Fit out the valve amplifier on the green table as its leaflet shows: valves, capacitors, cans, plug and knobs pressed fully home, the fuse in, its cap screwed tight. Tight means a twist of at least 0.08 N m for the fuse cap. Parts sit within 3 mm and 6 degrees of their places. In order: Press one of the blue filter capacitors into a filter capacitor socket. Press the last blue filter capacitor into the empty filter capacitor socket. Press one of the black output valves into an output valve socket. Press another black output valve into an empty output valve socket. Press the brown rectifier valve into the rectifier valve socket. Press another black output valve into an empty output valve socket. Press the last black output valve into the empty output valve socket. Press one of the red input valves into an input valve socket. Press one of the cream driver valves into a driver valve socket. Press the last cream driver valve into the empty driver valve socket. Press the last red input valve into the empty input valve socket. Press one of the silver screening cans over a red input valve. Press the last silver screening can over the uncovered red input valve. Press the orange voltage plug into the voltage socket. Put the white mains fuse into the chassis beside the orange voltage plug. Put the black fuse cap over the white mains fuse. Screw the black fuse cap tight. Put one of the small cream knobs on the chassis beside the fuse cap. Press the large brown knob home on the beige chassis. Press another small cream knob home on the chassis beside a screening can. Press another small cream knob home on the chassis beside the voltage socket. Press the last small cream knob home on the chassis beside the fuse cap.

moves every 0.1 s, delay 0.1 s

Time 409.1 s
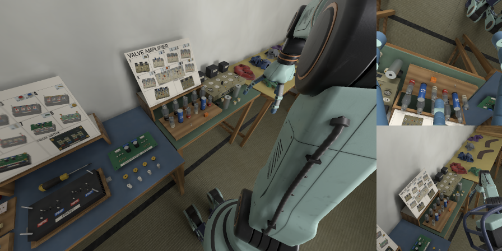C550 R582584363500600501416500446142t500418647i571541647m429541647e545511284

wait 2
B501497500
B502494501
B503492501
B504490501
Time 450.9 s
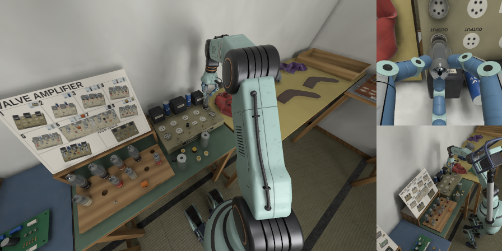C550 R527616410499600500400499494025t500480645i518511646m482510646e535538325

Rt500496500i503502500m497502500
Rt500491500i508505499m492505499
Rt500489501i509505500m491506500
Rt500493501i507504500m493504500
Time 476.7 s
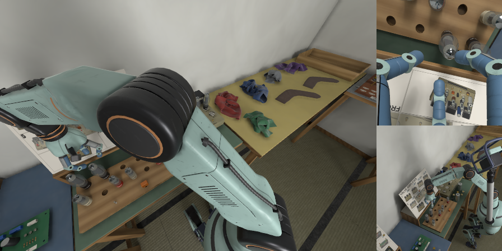C550 R405611301501600500405501468049t500467647i528516647m471516647e489532281

R495514495
R499506499
hold
hold
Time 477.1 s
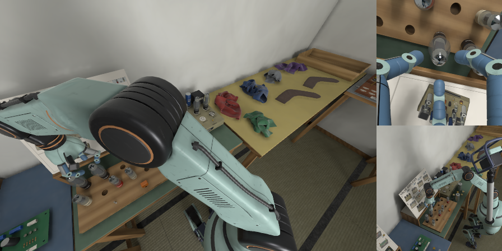C550 R402616299500600500405500468049t500467647i528516647m471516647e485534280

R500511500t500505500i495497500m505497500
R500522501500501500500
R500522501t500505500i495497500m505497500
R500515500t500505500i495497500m505497500
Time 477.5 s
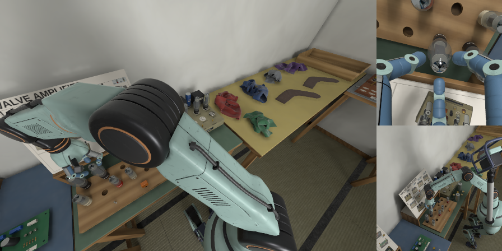C550 R403622299500600500405500468041t500472647i524514647m475514647e484536281

R501508500t500505500i495497500m505497500
R500503500t500505500i495497500m505497500
Rt500505500i495497500m505497500
Rt500505500i499500499m501500499
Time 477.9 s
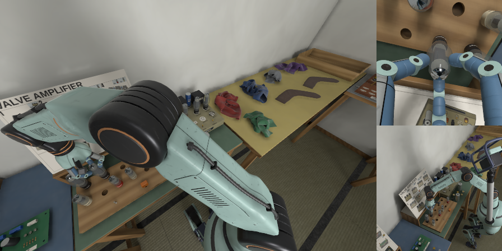C550 R403625299500600500405500469030t500477647i520511647m479511647e484536281

Rt500505498i491495496m509496496
Rt500517491i477487486m523487486
Rt500526484i465480474m535480474
R500498500t500529482i463479470m537478471
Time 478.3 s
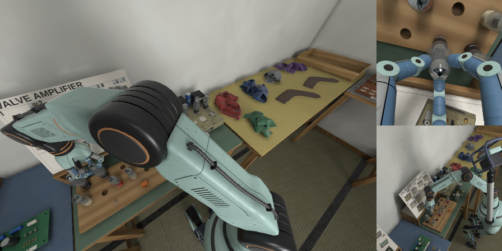C550 R403625299500600500405500469026t500480646i518510646m481511646e484536281

R500491500
R501483501
R510475504i464480471
R521470508
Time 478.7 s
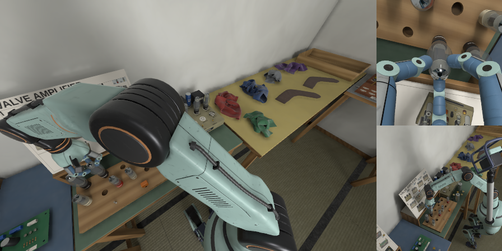C550 R403620299500600500405500468025t500481645i518510646m481511646e485535281

R533472513
R542477518
R546482523
R547486525
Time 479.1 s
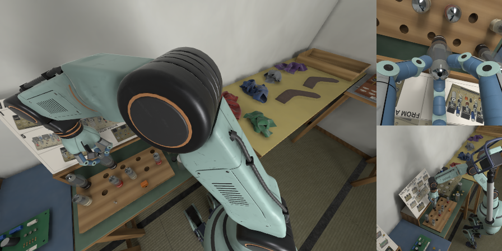C550 R418609306499600500405499468025t500481645i518510646m481511646e497526282

R545489527
R544491529
R543493533
R541495534
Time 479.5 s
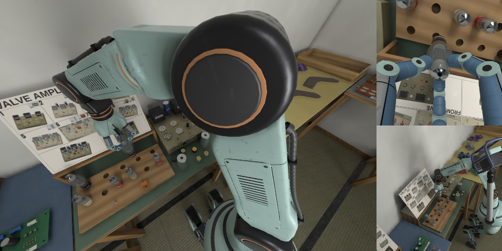C550 R438604318499600500405499468025t500481645i518510646m481511646e512518283

R540496537
R537497539t500527484i463481471
R535498541
R533500542
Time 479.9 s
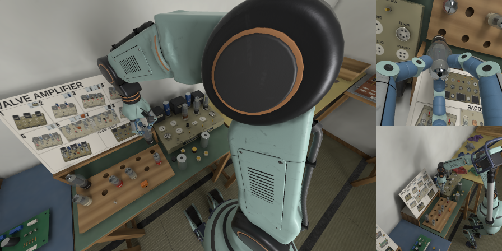C550 R455603335499600500405499468025t500481645i518510646m481511646e520515284

R531502544
R529503546
R526505548
R524508547
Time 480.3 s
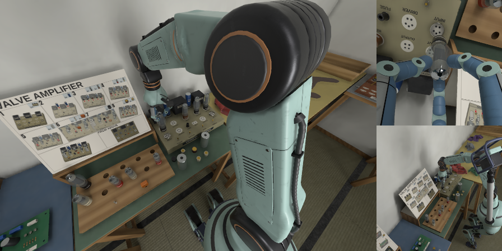C550 R468604355500600500405499468025t500481645i517510646m481511646e522517290

R521511545
R516513540
R510514527
R505513514
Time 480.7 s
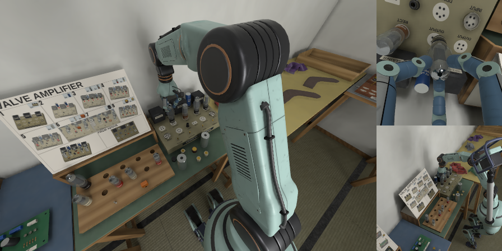C550 R476609373500600499405500468025t500481645i517510646m481511646e520523301

R502508506
hold
hold
hold
hold
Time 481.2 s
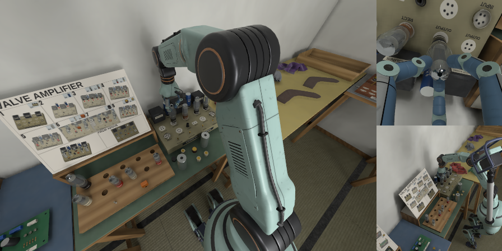C550 R477611376500600500405500468025t500481645i517510646m481511646e519525304

hold
R500502498500501501500
R500503497500501502500
R500504498500500502500
R500505499
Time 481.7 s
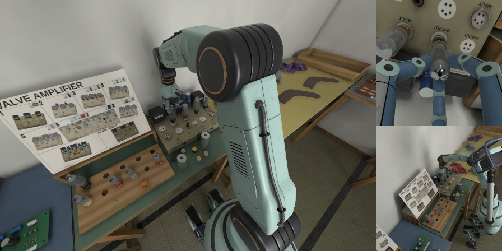C550 R476612375498600500405498469025t500481645i517510646m481511646e519524303

R500506499
R500506500
R500506500
R500508500i463482471m537480471
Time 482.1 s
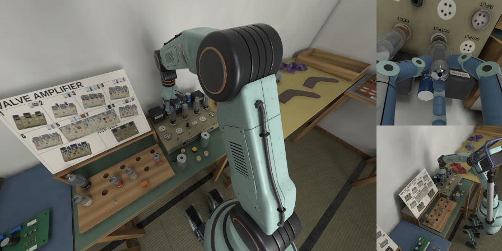C550 R476614375498600500405498469025t500481645i517510646m481511646e519524304

R500509500
R500509499
R500510499
R500512500
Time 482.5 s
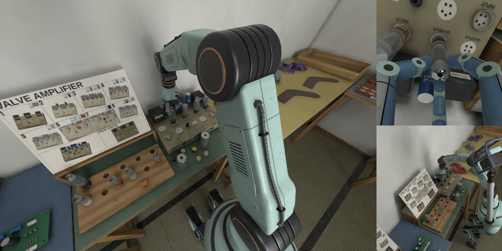C549 R476616375498600501405498469025t500481645i517511646m481511646e519525304

R500514500t500527484i464479472m536479472
R500513500
R500514499
R499500500500500500500
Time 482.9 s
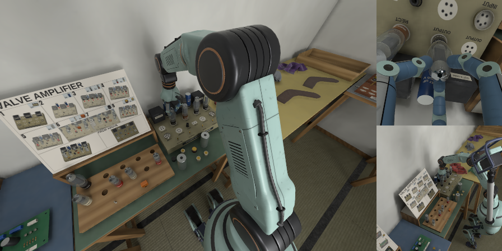C549 R476617376497600501405498469025t500481645i517510646m481511646e519525304

R499500500499500500500
hold
hold
hold
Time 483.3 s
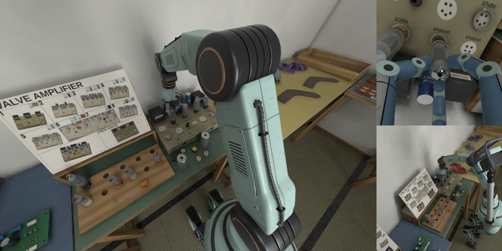C550 R476617375497600501405498469025t500481645i517510646m481511646e519525304

hold
R500500499
R500499499499500500500
hold
R500499500
hold
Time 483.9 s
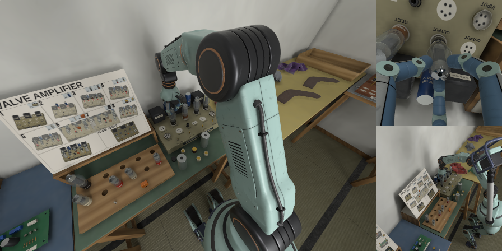C550 R476616375497600500405497469025t500481645i518510646m481511646e519525304

hold
Rt500514493i480488488m521488489
Rt500499500i499500500m501500500
Rt500498500i502501500m498501500
Rt500497500i503502500m497502500
Rt500490500i509506499m492505499
Rt500488501i510506500m491505500
Rt500492501i507504500m494504500
